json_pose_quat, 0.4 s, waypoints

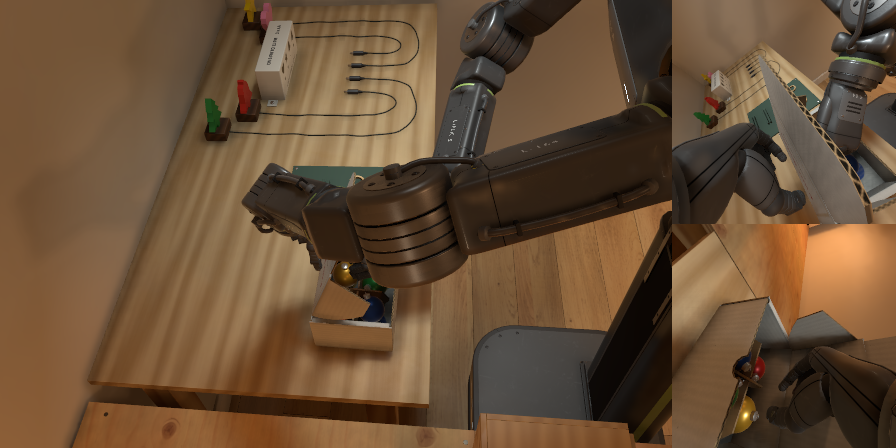R 461 50 101, 56 -30 -77, 51 86 4, 12, tips 12 22 104, 13 57 105, 5 37 62, -8 34 55, -18 33 50. L 517 88 187, -12 25 -96, -6 96 26, 25, tips 12 -13 104, 12 -66 105, 5 -37 62, -8 -34 56, -18 -33 50. Base. Camera 344 646 983, 15 -61 -78, -99 -12 -10
{"right": {"position": [0.461, 0.050, 0.101], "rotation": [0.331, 0.255, 0.906, -0.072], "gripper": 0.012, "thumb": [0.012, 0.022, 0.104], "index": [0.013, 0.057, 0.105], "middle": [0.005, 0.037, 0.062], "ring": [-0.008, 0.034, 0.055], "little": [-0.018, 0.033, 0.050]}, "left": {"position": [0.517, 0.088, 0.187], "rotation": [0.056, 0.039, -0.989, -0.130], "gripper": 0.025, "thumb": [0.012, -0.013, 0.104], "index": [0.012, -0.066, 0.105], "middle": [0.005, -0.037, 0.062], "ring": [-0.008, -0.034, 0.056], "little": [-0.018, -0.033, 0.050]}, "base": [0.000, 0.000, 0.000]}

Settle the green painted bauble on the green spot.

{"right": {"position": [0.445, 0.064, 0.121], "rotation": [0.203, 0.167, 0.965, -0.016], "thumb": [0.012, 0.022, 0.105], "index": [0.013, 0.056, 0.105], "little": [-0.018, 0.033, 0.049]}, "left": {"position": [0.518, 0.088, 0.187], "middle": [0.005, -0.037, 0.063], "little": [-0.018, -0.033, 0.049]}}
